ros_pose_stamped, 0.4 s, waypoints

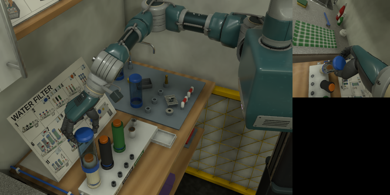R 559 84 284, -1 1 -100, 81 58 0, 50, tips 17 15 124, 24 80 125, 6 80 125, -10 43 56, -22 42 51. Base. Camera 282 708 962, 10 -76 -64, -99 -12 -2
pose: {position: {x: 0.5591, y: 0.0844, z: 0.2837}, orientation: {x: -0.458, y: -0.889, z: -0.001, w: 0.008}}
gripper: {position: 0.0495}
thumb: {thumb_x: 0.0169, thumb_y: 0.0151, thumb_z: 0.1245}
index: {index_x: 0.0244, index_y: 0.0796, index_z: 0.1254}
middle: {middle_x: 0.0063, middle_y: 0.0797, middle_z: 0.1254}
ring: {ring_x: -0.0101, ring_y: 0.0430, ring_z: 0.0560}
little: {little_x: -0.0218, little_y: 0.0415, little_z: 0.0512}
base: {forward: 0.0000, left: 0.0000, turn_left: 0.000}

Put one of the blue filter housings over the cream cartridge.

pose: {position: {x: 0.5596, y: 0.0838, z: 0.2211}, orientation: {x: -0.459, y: -0.889, z: 0.000, w: 0.001}}
gripper: {position: 0.0350}
thumb: {thumb_x: 0.0205, thumb_y: 0.0573, thumb_z: 0.1104}
index: {index_x: 0.0218, index_y: 0.0560, index_z: 0.1204}
middle: {middle_x: 0.0058, middle_y: 0.0573, middle_z: 0.1184}
ring: {ring_x: -0.0104, ring_y: 0.0424, ring_z: 0.0561}
little: {little_x: -0.0211, little_y: 0.0407, little_z: 0.0520}
base: {forward: -0.0004, left: -0.0003, turn_left: -0.001}
